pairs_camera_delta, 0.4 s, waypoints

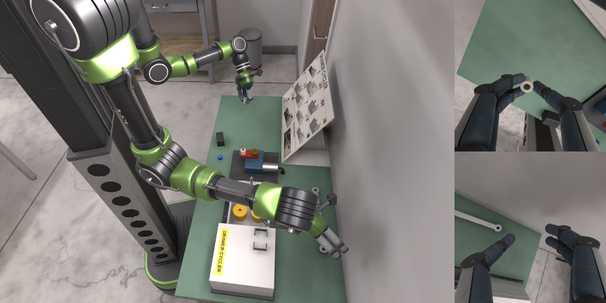R 266 231 702, 65 63 42, 24 35 -91, 48, tips 0 -33 145, 12 32 147, -12 32 147. L 84 -232 1235, 8 64 77, 40 68 -61, 9, tips 0 11 145, 12 -16 146, -12 -14 146. Base. Camera 901, -8 -64 -76

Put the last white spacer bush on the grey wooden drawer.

R: position x=+0 y=+0 z=+0 grip=+1 thumb thumb_x=+0 thumb_y=+0 thumb_z=+0 index index_x=+0 index_y=+0 index_z=+0 middle middle_x=+0 middle_y=+0 middle_z=+0 | L: position x=-4 y=+90 z=-121 rotation rx=+2.0 ry=+16.7 rz=+20.5 grip=-9 thumb thumb_x=+0 thumb_y=-10 thumb_z=-4 index index_x=+0 index_y=+12 index_z=-4 middle middle_x=+0 middle_y=+8 middle_z=-3 | base forward=+0 left=+0 turn_left=+0.0
